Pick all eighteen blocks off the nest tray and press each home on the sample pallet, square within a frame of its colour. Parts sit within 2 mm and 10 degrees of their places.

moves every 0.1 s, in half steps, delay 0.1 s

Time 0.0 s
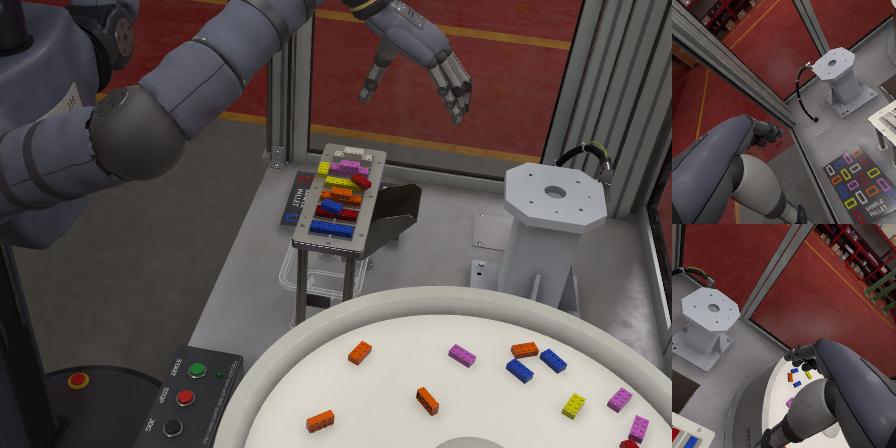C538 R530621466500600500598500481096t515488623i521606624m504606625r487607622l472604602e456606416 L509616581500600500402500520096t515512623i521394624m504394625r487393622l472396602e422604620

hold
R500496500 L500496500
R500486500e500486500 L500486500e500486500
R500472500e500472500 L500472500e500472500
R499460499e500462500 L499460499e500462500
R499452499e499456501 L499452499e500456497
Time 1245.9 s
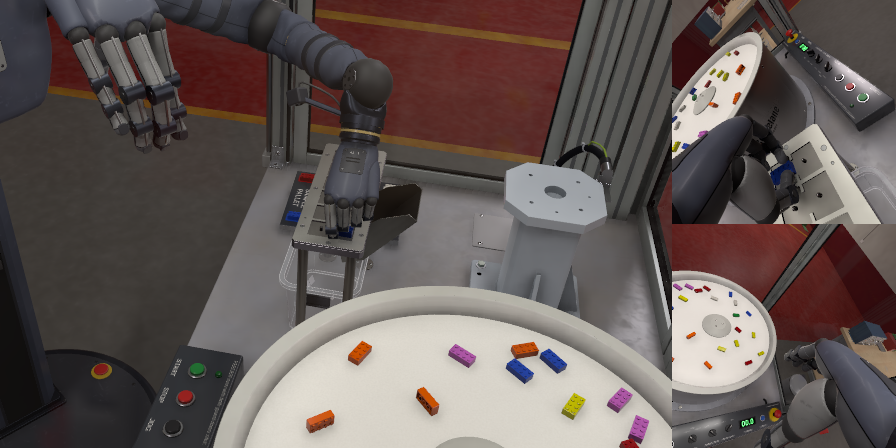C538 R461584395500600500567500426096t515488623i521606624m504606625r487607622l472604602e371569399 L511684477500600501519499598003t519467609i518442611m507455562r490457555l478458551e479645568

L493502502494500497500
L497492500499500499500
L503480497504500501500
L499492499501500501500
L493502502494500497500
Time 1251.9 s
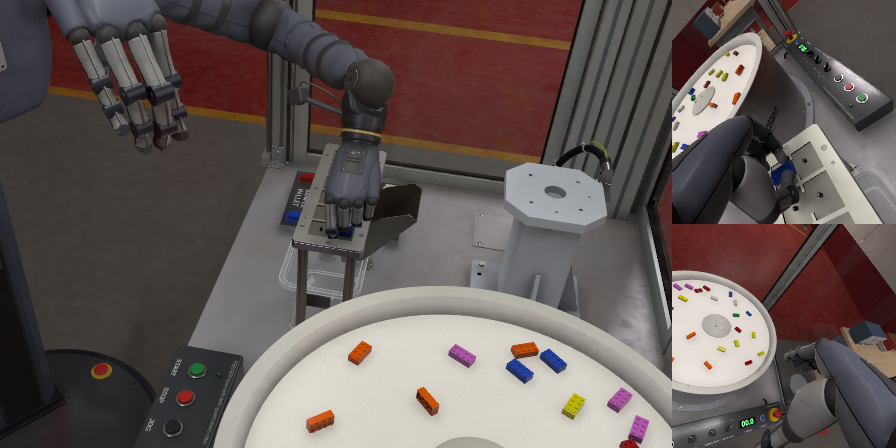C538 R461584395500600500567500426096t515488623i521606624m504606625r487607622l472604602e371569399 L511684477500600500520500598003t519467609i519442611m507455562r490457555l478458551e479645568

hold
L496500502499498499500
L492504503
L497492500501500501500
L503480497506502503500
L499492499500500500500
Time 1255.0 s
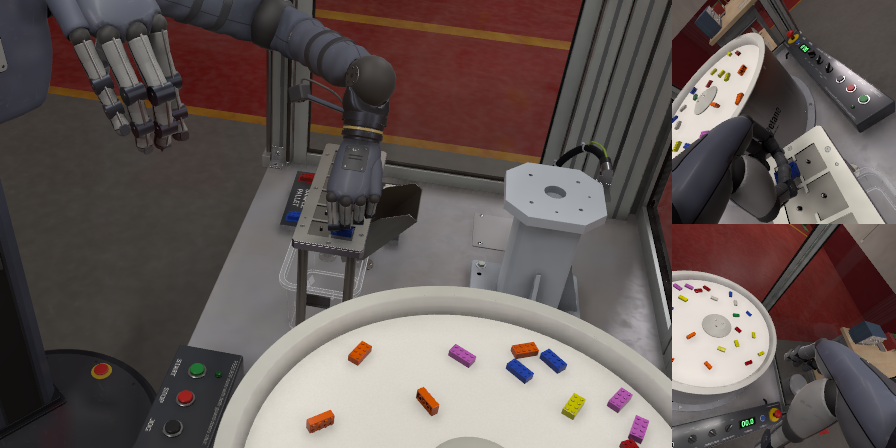C538 R461584395500600500567500426096t515488623i521606624m504606625r487607622l472604602e371569399 L511682477500600500519500598000t520460604i520450605m507455563r490457555l478458551e480643568

L495506503500500500500t501481489i503516490
L507486498504500501500t501481488
Lt502481487i504517488
Lt502480486i504518487
hold
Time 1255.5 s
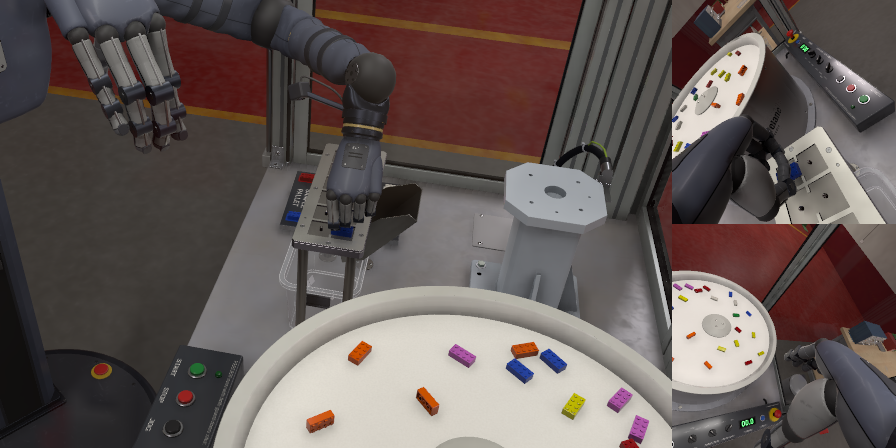C538 R461584395500600500567500426096t515488623i521606624m504606625r487607622l472604602e371569399 L511682477500600501519499598000t519459605i520450606m507455563r490457555l478458551e480643568

Lt502483488i504515489m500499499r499499499l500500499
L499498501t501486491i503511492m500500498r500499498
L499484504493500502500t500491493i502507494m500500499r499500500
L497466506483500501500t499502499i500495499m500502504r500502504l500500503
L497466506484500499500t498513500i498484502m500503509r500503509l501503505
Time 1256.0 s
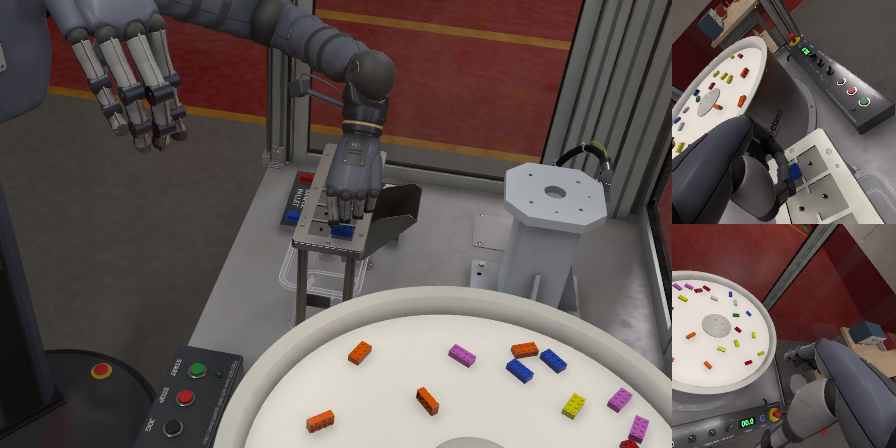C538 R461584395500600500567500426096t515488623i521606624m504606625r487607622l472604602e371569399 L511680477499600498519503598000t519459605i520450606m507455561r490457555l478458550e480643569

Lt499515502i498483503m500501509r500502507l501503508
L500496500499500501500t499512501m500500506
Lt500504500i500496500m499499505r500500502
Lr500500502l500500502
L501516501t500499500i500501499r500500502
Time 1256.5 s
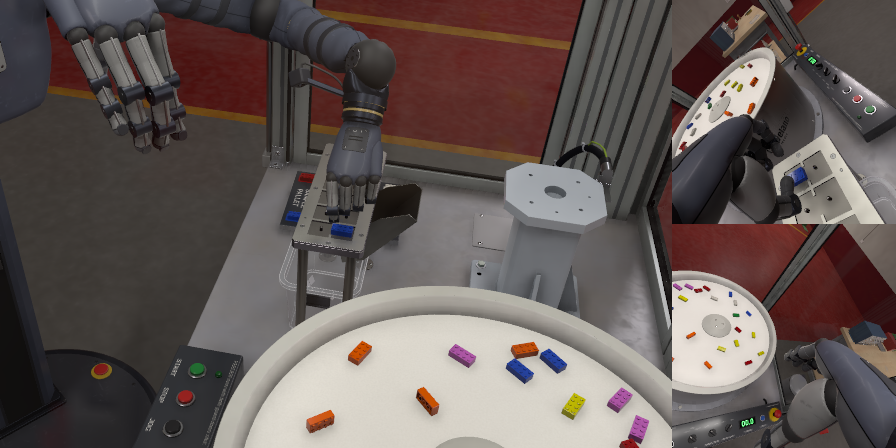C538 R461584395500600500567500426096t515488623i521606624m504606625r487607622l472604602e371569399 L511677477499600492519508598014t517473606i518432608m506457573r490460563l478461558e479641572

L501534501499500501500i500501500r500500502
L500540500i500501500l501500500
L500534500t500499500i500501500
L500528500
L500522500t500499500i499502500
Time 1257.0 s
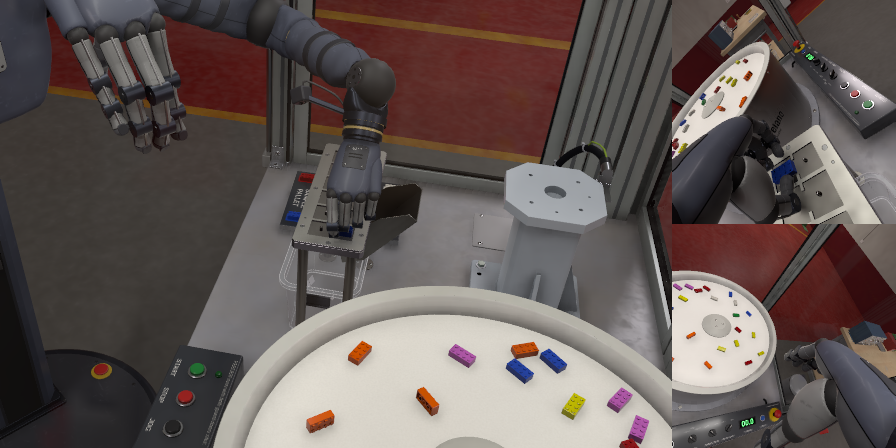C538 R461584395500600500567500426096t515488623i521606624m504606625r487607622l472604602e371569399 L511685478498600492519509598012t517472606i518434608m506457574r490460566l479461559e478644571

L500512500t500499500i500501500
Li500501500
L500506500t500499501
hold
Li500502500
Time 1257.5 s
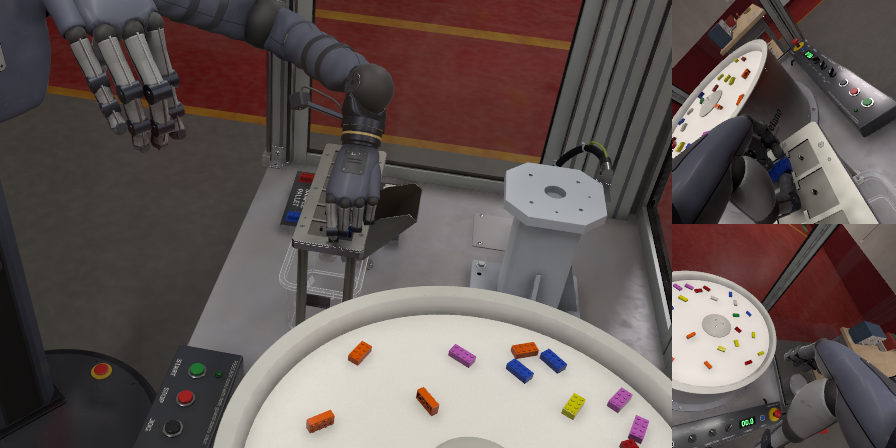C538 R460584395500600500567500426096t515488623i521606624m504606625r487607622l472604602e371569399 L511686478498600492518508598010t518471605i518434608m506457574r490460566l479461559e478645571

Lt500496501i501505500
hold
Li501505500
Lt499498501i499500500
Lt499498499i500505498
Lt500490495i502513493m501500497r500500498l500500498
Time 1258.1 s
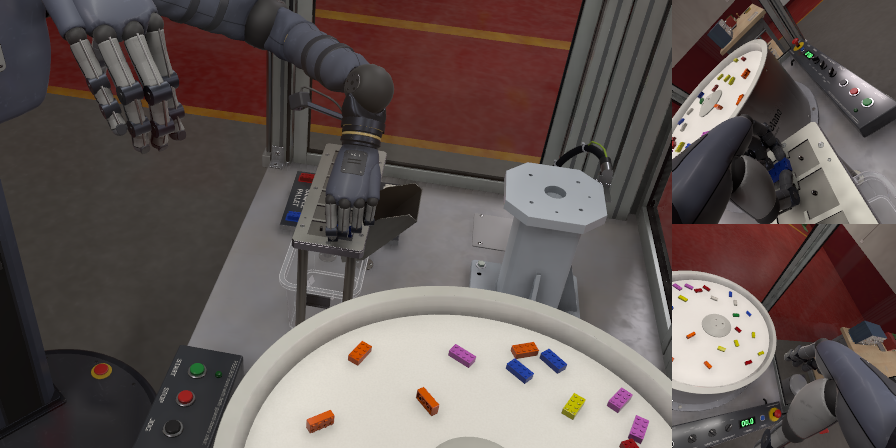C538 R460584395500600500567500426096t515488623i521606624m504606625r487607622l472604602e371569399 L511686478498600492518508598004t518467606i518438608m506457574r490460566l479461559e478645571

Lt502483490i504519487r500500497
Lt502482489i504519487m500500497l501500497
Lt502480488i504521486m500500497r500500497
Lm500500497r500500497l501499497
Lm500500497
Lm500500497r500499497l500500498
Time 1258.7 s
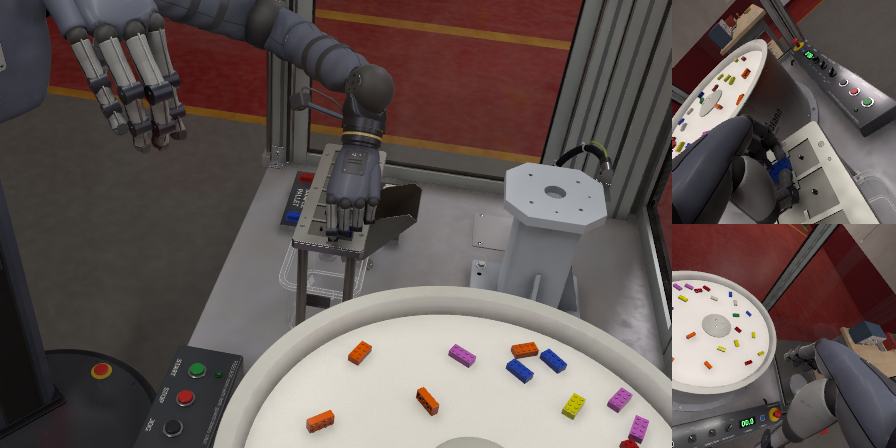C538 R460584395500600500567500426096t515488623i521606624m504606625r487607622l472604602e371569399 L511686478498600492518509598003t519466605i519440608m506457569r490460561l479461556e477645571

Lm500500497l500500498
hold
Lm500499497r500499498l500499498
hold
hold
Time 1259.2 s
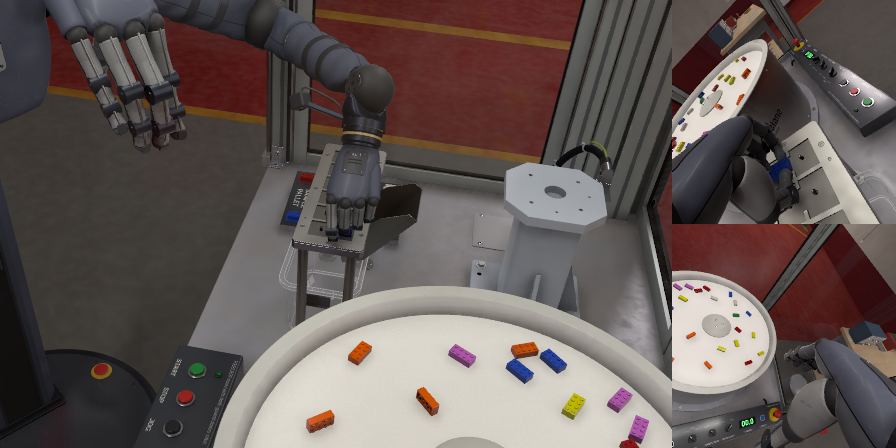C538 R460584395500600500567500426096t515488623i521606624m504606625r487607622l472604602e371569399 L511686478498600492518509598003t519466606i519440608m506456564r490458558l479460552e478645571

Lm500499499r500499499l500499499
hold
L500500500
hold
L500498500t501481489r499499499
Li503520487
L499498499t501484490i503518488
L499496499503500500500t500488493i502515491m500500499r500499499l500499499
Lt500492496i502511494
L501494499503500500500t500490495i502512493
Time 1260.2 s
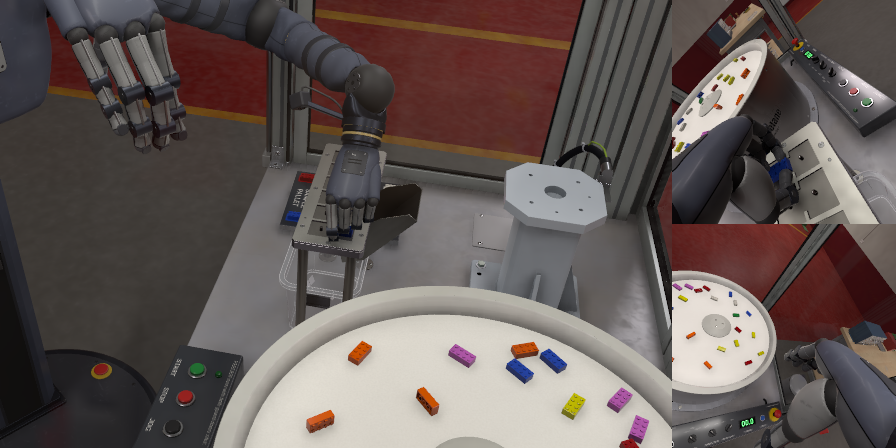C538 R461584395500600500567500426096t515488623i521606624m504606625r487607622l472604602e371569399 L511686478498600493519507598004t518466606i519440608m506455562r490457556l478458551e478645571

Lt500487493i501514491
L500494500501500499500t501484491i502516490m500500501r500501500l501501501
L497496500504500498500t501482489i499517488
L500496500t502479487i496518487
L503496500503502500500t504478486i501520486
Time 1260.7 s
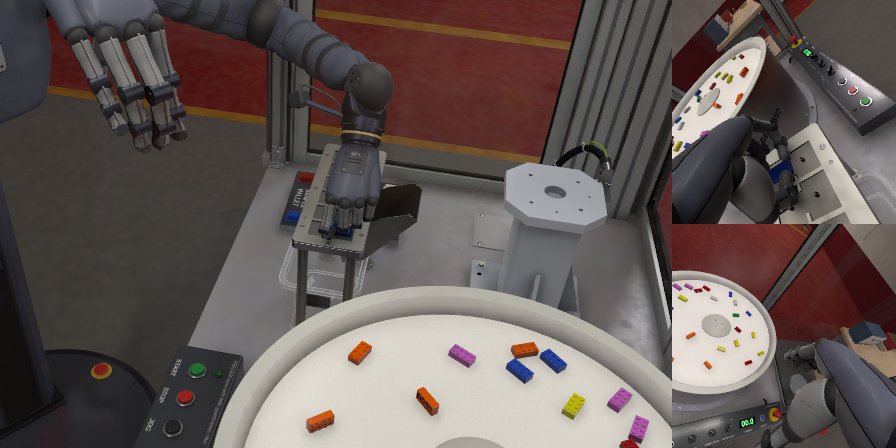C538 R460584395500600500567500426096t515488623i521606624m504606625r487607622l472604602e371569399 L511685477499600495518505598004t517467607i522441608m506455562r490457555l478458551e478645570

L503496500503502500500
L503496500504500498500
L503494500t504478485
L503494500503500500500
L501494499
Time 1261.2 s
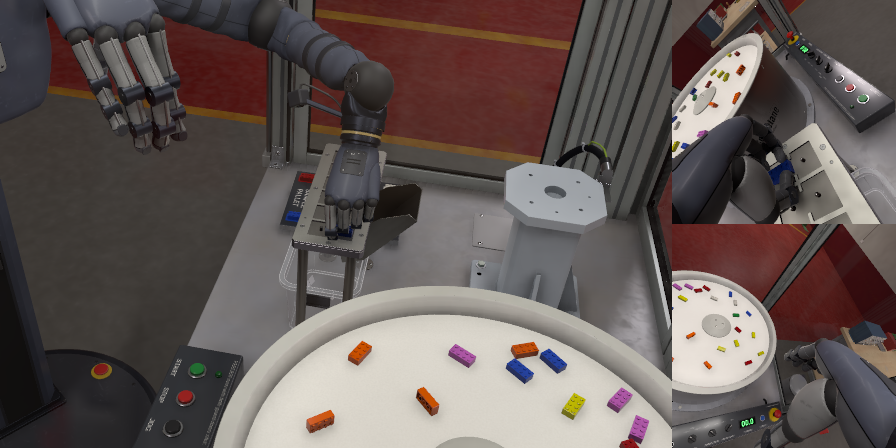C538 R461584395500600500567500426096t515488623i521606624m504606625r487607622l472604602e371569399 L511685477499600499519502598004t518467607i519441608m506455563r490457555l478459551e479644569

L501494499
L500492500
L500490500
L501490499501498499500
L501488499
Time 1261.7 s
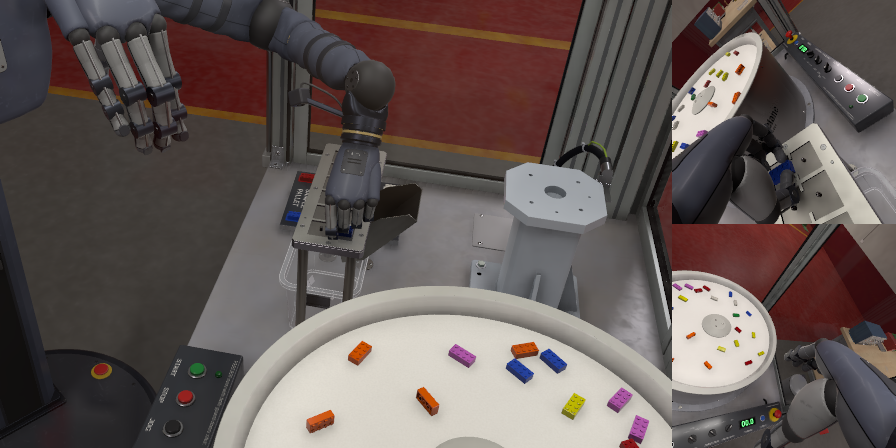C538 R461584395500600500567500426096t515488623i521606624m504606625r487607622l472604602e371569399 L511685477499600500519500598004t519467608i519441609m506455563r490457555l478459551e479644569

hold
L501486499
L503484497500500500500
L505484497t502477483i504521484
L500490500t502475483i505522484
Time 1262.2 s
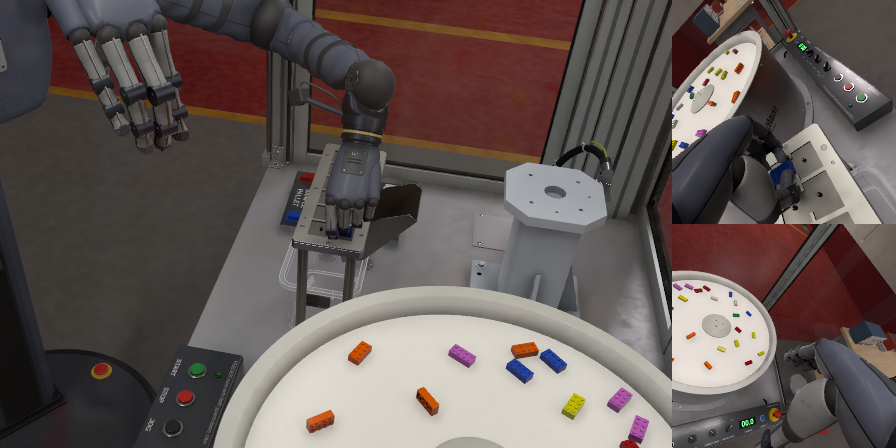C538 R461584395500600500567500426096t515488623i521606624m504606625r487607622l472604602e371569399 L511685477499600501519499598004t519467608i519442609m506455563r490457555l478459551e480644568

L493500502494500497500
L497496500496500499500
L505486497503500503500
L503490497503500503500
L496502502497498497500
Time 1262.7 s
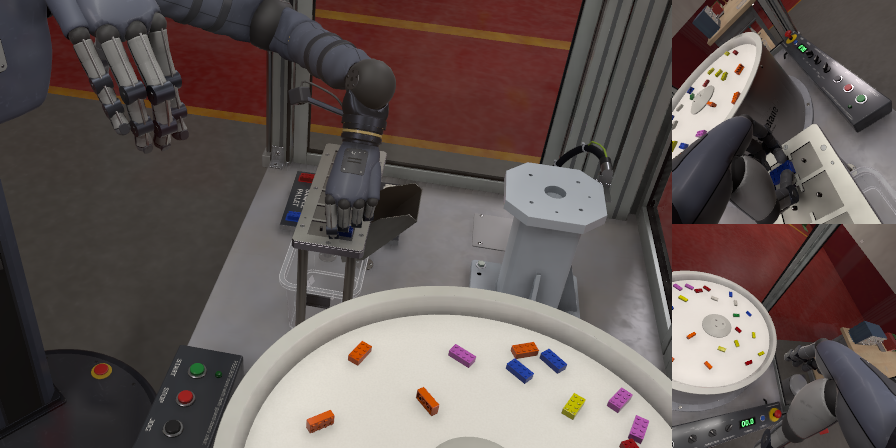C538 R461584395500600500567500426096t515488623i521606624m504606625r487607622l472604602e371569399 L511684477498600501519499598003t519467608i518442610m506455563r490457555l478459551e480644568

L497496500
L505484497503500500500
L503490497t502476483i505522484
L496502502497500497500t502475481i505522482
L497496500
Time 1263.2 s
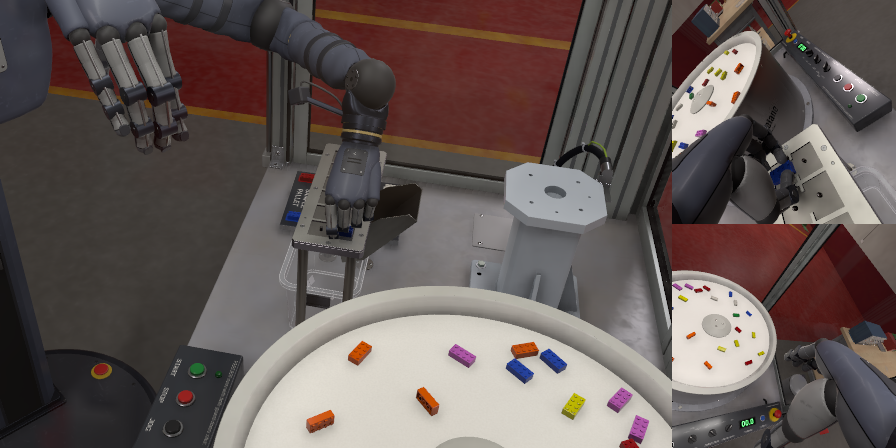C538 R461584395500600500567500426096t515488623i521606624m504606625r487607622l472604602e371569399 L511684477499600501519499598003t519467609i518442610m506455563r490457555l478459551e480644568

L503484497503500503500
L501488499503500503500
L493502502497500497500
L497496500
L503482497503500503500
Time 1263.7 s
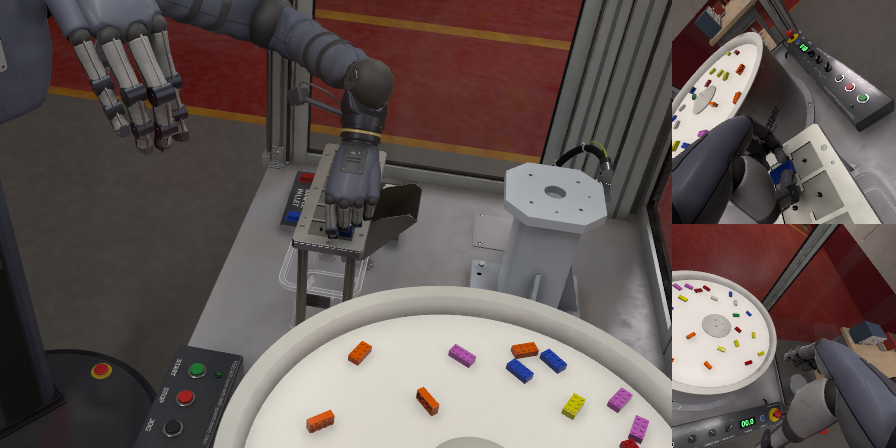C538 R461584395500600500567500426096t515488623i521606624m504606625r487607622l472604602e371569399 L511684478500600499519501598003t519466608i519441610m506455563r490457555l478459551e480644569

L500488497503500503500
L494502500497500497500t502476482i505523481
L496496502
L503480497503500500500
L503486497
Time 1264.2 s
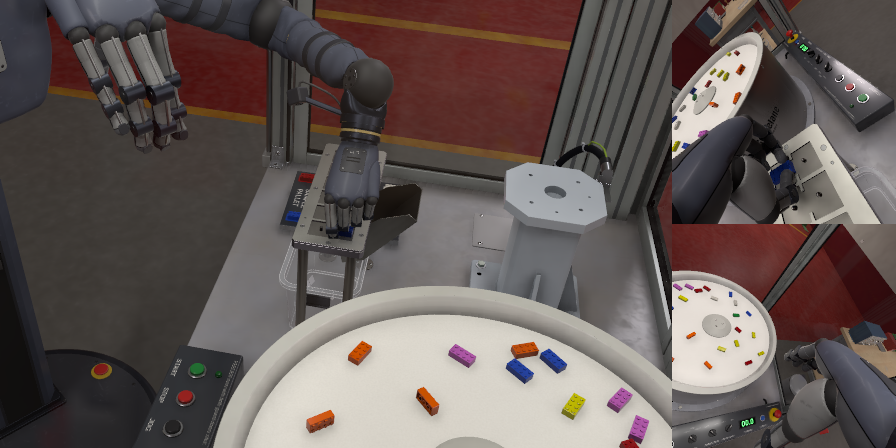C538 R461584395500600500567500426096t515488623i521606624m504606625r487607622l472604602e371569399 L511684477500600500519500598003t519466608i518441611m506455563r490457555l478459551e479644569

L494502500496500499500
L497496500
L503482497501500501500
L503486497
L494502500497500497500
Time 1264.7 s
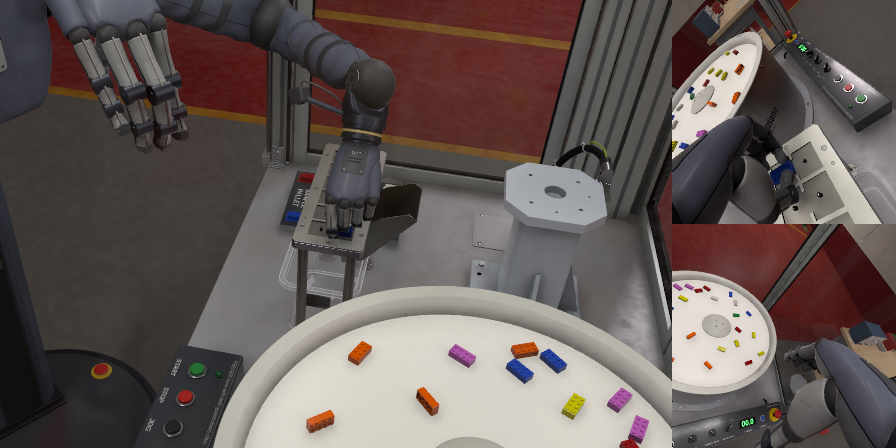C538 R461584395500600500567500426096t515488623i521606624m504606625r487607622l472604602e371569399 L511684477498600502519499598003t519467609i518442611m506455563r490457555l478459551e480644568

L496496502
L503482497503500500500
L503486497503500503500
L496502502496498499500
L496496502497498497500
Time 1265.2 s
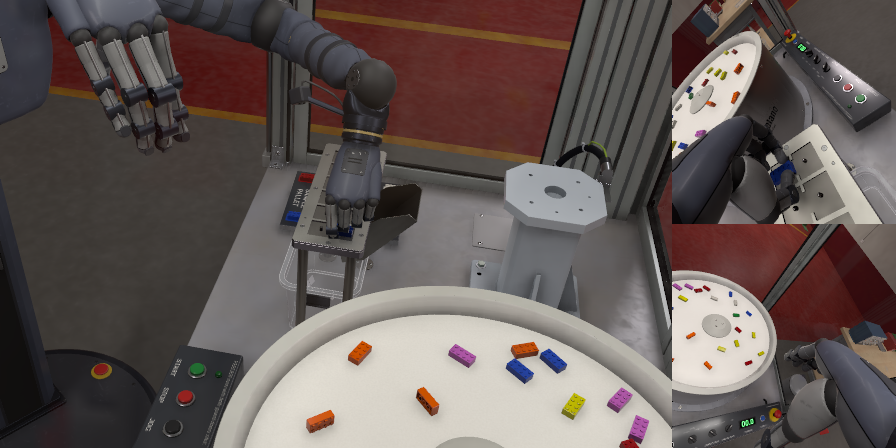C538 R461584395500600500567500426096t515488623i521606624m504606625r487607622l472604602e371569399 L511684477499600501519499598003t519467609i518442610m506455563r490457555l478459551e480644568

L503482497504500501500t502476483i505522482
L503486497501500501500t502477484i505522483
L496502502494500497500t502476482i505523481
L496496502497500497500
L503482497504500501500t502476483i505522482
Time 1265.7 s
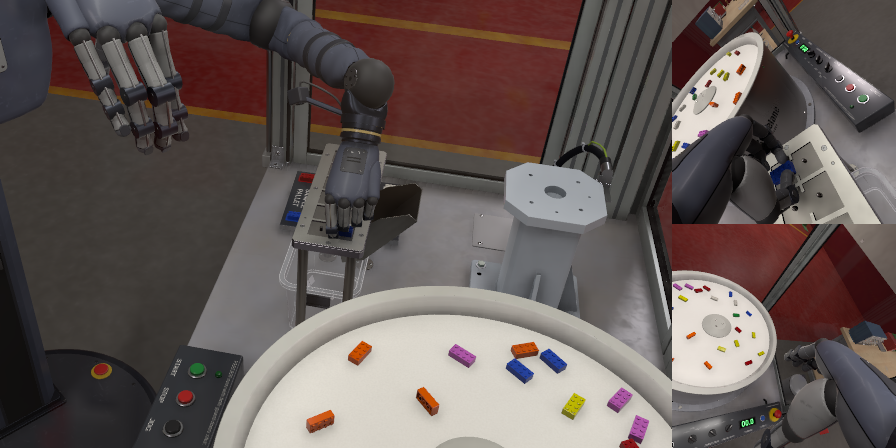C538 R461584395500600500567500426096t515488623i521606624m504606625r487607622l472604602e371569399 L511684477500600499519501598003t519467608i518442611m506455563r490457555l478459551e479644569

L504482496t502477484
L501490499499500499500t502476483i505523481
L500492500
L500492500497500497500
hold
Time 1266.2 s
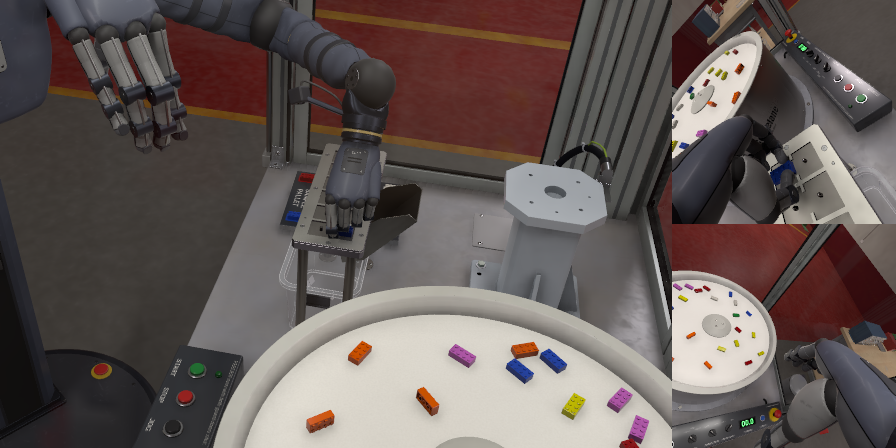C538 R461584395500600500567500426096t515488623i521606624m504606625r487607622l472604602e371569399 L511684477499600501519499598003t519467609i518442611m506455563r490457555l478459551e480644568

hold
L496500502499498499500
L493504502496498499500
L499492499501500501500
L504482496506502503500
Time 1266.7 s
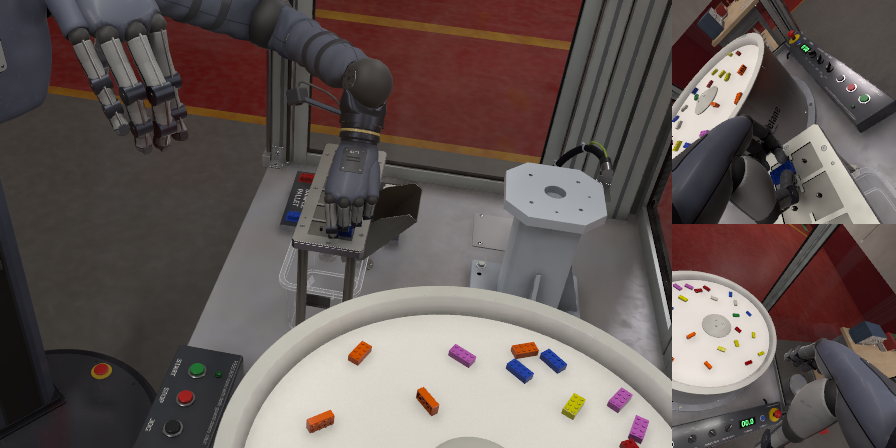C538 R461584395500600500567500426096t515488623i521606624m504606625r487607622l472604602e371569399 L511684477500600499518501598003t519467608i518442611m506455563r490457555l478459551e479644569

L499492499500500500500
L495504503
L499492501499500499500
L504482496504500501500
L499492499500500500500
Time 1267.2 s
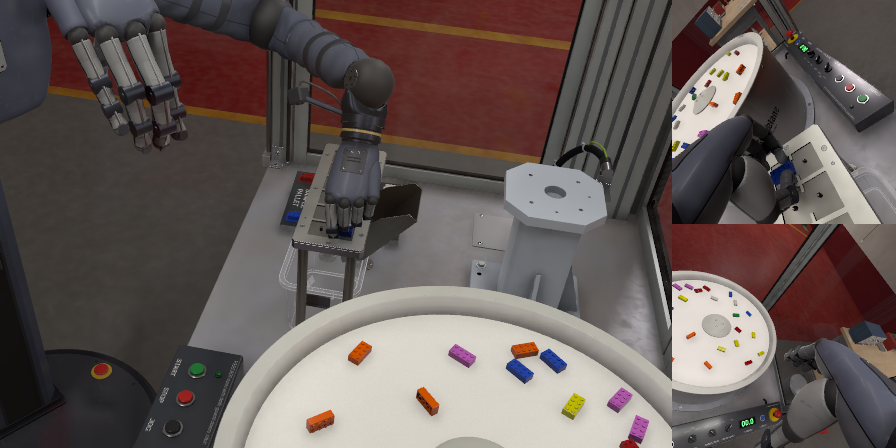C538 R461584395500600500567500426096t515488623i521606624m504606625r487607622l472604602e371569399 L511684477499600501519500598003t519467609i518442611m506455563r490457555l478459551e480644569

L495504503494500497500
L499494501499500499500
L504482496506500503500
L499492499501500501500
L495504503494500497500
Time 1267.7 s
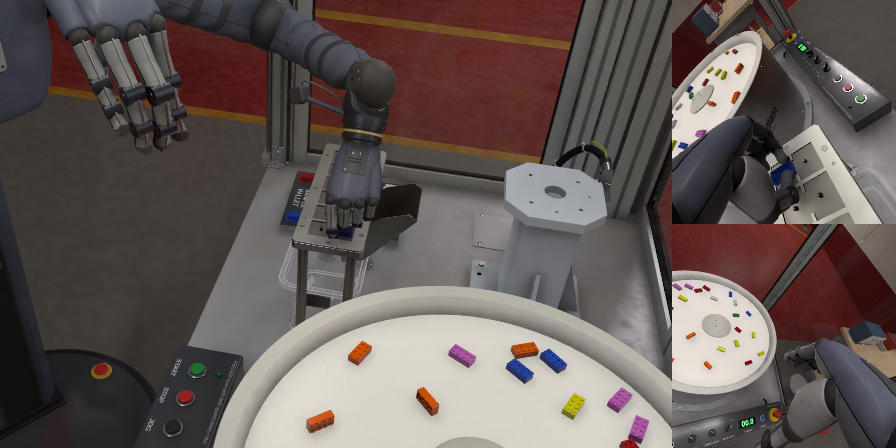C538 R461584395500600500567500426096t515488623i521606624m504606625r487607622l472604602e371569399 L511684477498600502519498598004t519467609i519443611m506455563r490457555l478459551e480644567

L499494501499500499500
L503482497504500501500t502477484i505521482
L499492499501500499500i505522482
L495504503496500496500t502475483i505522481
L500492500499500499500t502475482
